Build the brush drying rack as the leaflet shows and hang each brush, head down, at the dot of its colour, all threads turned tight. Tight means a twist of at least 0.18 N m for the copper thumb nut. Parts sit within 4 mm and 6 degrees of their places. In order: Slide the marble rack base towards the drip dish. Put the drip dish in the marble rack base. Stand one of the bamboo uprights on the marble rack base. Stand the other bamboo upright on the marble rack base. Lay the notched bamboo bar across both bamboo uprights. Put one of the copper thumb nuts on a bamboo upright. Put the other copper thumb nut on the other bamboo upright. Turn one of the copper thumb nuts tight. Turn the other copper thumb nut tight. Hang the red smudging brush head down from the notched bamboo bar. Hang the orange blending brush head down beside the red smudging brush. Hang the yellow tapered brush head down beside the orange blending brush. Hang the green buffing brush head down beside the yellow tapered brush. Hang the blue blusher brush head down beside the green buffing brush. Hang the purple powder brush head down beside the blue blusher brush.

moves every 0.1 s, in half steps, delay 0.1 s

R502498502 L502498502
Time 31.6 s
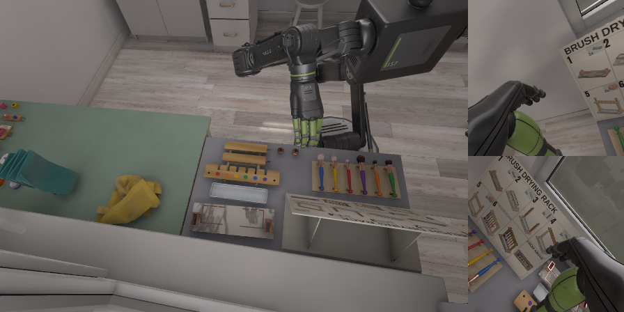C560 R539645352499600500515500401096t515488623i521606624m504606625r487607622l472604602e500646421 L642644323499600500485500599096t515512623i521394624m504394625r487393622l472396602e709616372

R502494502 L502494502
R502482502e500486500 L502482502e498484500
R502466502e500470502 L502468502e498468500
R503454504e500460500 L502454502e498458500
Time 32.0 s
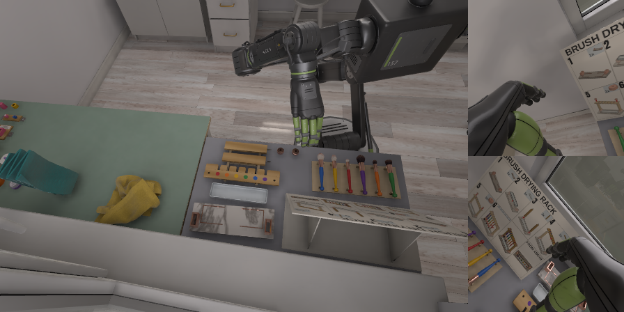C560 R539641352499600500515500401096t515488623i521606624m504606625r487607622l472604602e500643420 L641640323500600500485500599096t515512623i521394624m504394625r487393622l472396602e709612372

R503448504e500458498 L503450504e496456501
R502452502e500460498 L501452504e496458499
R500454502e500460500 L500454502e498458498
R500454502e500458502 L502456502e498456498
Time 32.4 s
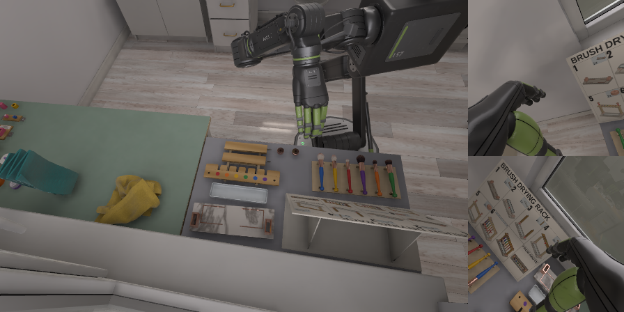C560 R539632352499600500515500401096t515488623i521606624m504606625r487607622l472604602e500635420 L642631323500600500485500599096t515512623i521394624m504394625r487393622l472396602e709605372

R502454502e500456502 L502456502e498456500
R502458502e500460502 L503458504e498460500
R503460504e500464502 L503460504e498462500
R503462504e500466502 L501462504e498464498
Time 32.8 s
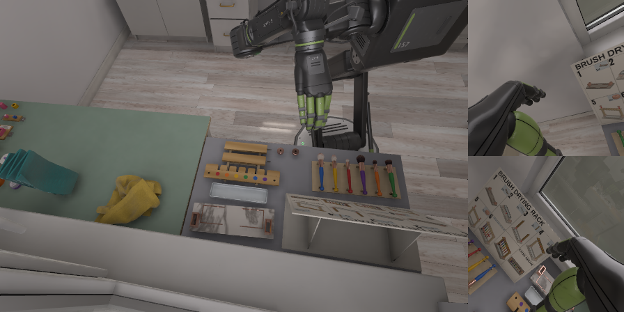C560 R539622352499600500515500401096t515488623i521606624m504606625r487607622l472604602e500624420 L642621323500600500485500599096t515512623i521394624m504394625r487393622l472396602e709594372

R503462504e501464504 L500462502e498462498
R502468502e501468506 L502470502e500464498
R502482502e501482506 L502482502e500480498
Le500492500
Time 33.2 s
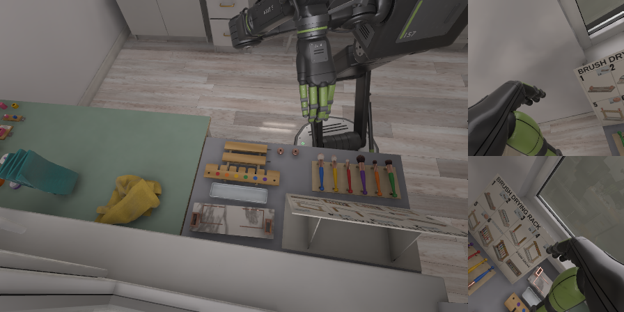C560 R539616352499600500515500401096t515488623i521606624m504606625r487607622l472604602e500617421 L642615323499600500485500599096t515512623i521394624m504394625r487393622l472396602e709587372

L503498504
hold
hold
hold
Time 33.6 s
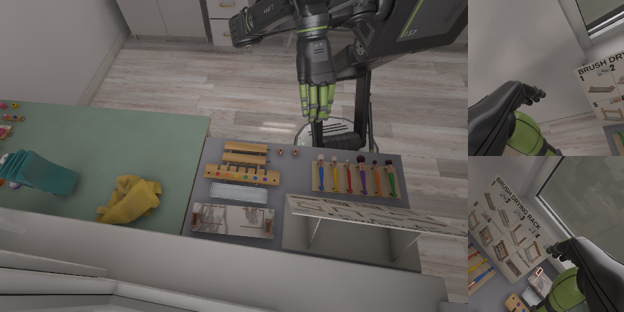C560 R539616352499600500515500401096t515488623i521606624m504606625r487607622l472604602e500617421 L641615323500600500485500599096t515512623i521394624m504394625r487393622l472396602e709587372

B500498499
B500493497
B499487494
B499480490
B499473487
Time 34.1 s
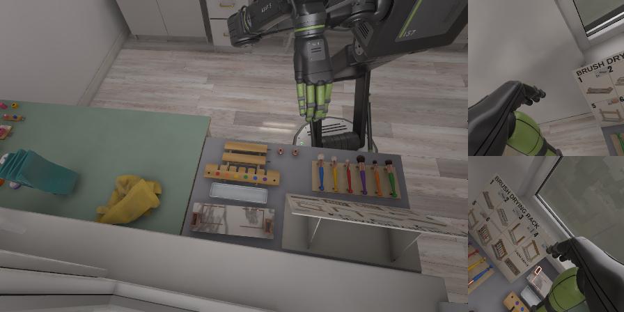C560 R535616353499600500513500401096t515488623i521606624m504606625r487607622l472604602e495618423 L637615322499600500487500599096t515512623i521394624m504394625r487393622l472396602e703587370

B499466485
B498461482
B498457480
B498452478
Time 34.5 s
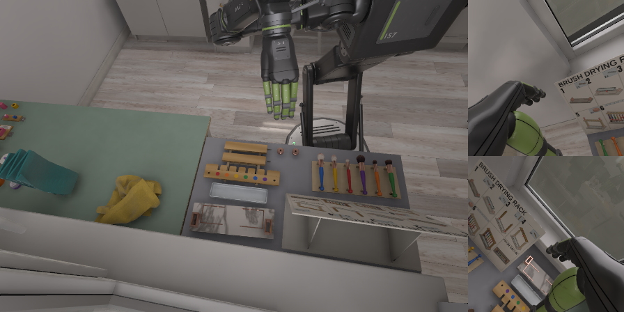C560 R514616356499600500508500400096t515488623i521606624m504606625r487607622l472604602e477618428 L615615321499600500492500600096t515512623i521394624m504394625r487393622l472396602e682587365

B497449476
B497446474
B497444474
B497442473
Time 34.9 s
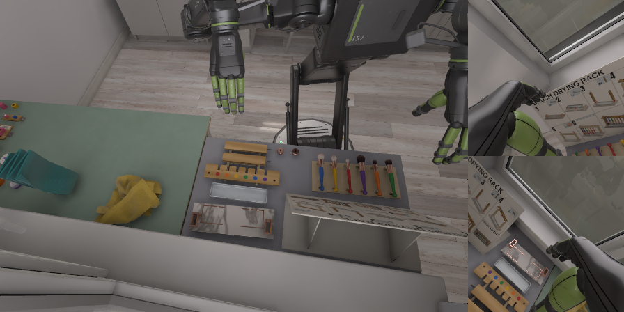C560 R489616362499600500502500400096t515488623i521606624m504606625r487607622l472604602e459618436 L587615320500600500498500600096t515512623i521394624m504394625r487393622l472396602e660587360

B496442473
B496442473
B497443473
B497444473
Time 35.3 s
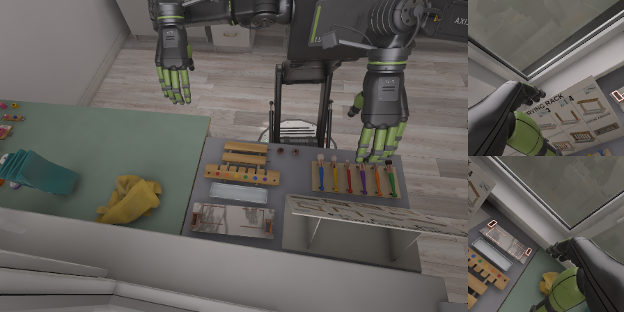C560 R453616374499600500493500400096t515488623i521606624m504606625r487607622l472604602e427617451 L547615323500600500507500600096t515512623i521394624m504394625r487393622l472396602e620587356

B497448475
B498451477
B498455479
B498459481
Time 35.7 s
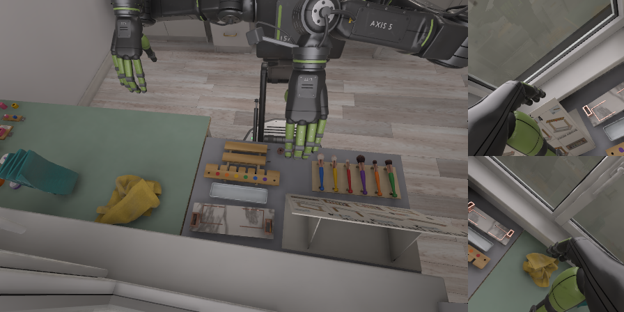C560 R428616384500600500486500401096t515488623i521606624m504606625r487607622l472604602e411617461 L518615328500600500514500599096t515512623i521394624m504394625r487393622l472396602e598587355

B498465484
B499471486
B499477489
R506496501 B499483492
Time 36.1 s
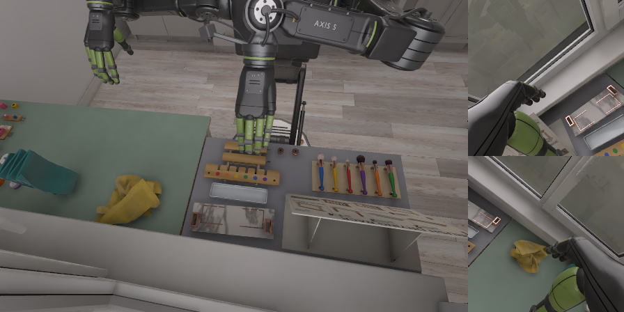C560 R410616393500600500481500402096t515488623i521606624m504606625r487607622l472604602e396617471 L497615332500600500519500598096t515512623i521394624m504394625r487393622l472396602e578587356

B500490496
hold
hold
hold
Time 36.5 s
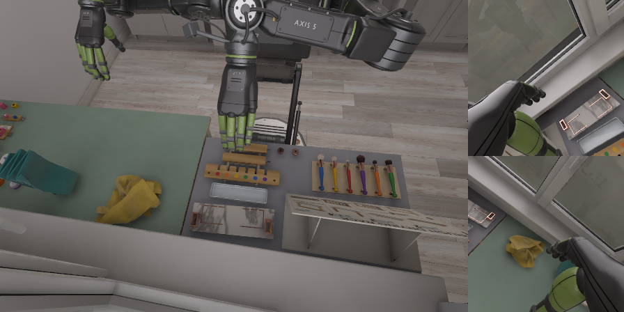C560 R404616396500600500479500402096t515488623i521606624m504606625r487607622l472604602e392617474 L490615334500600500520500598096t515512623i521394624m504394625r487393622l472396602e572587356

hold
hold
hold
hold
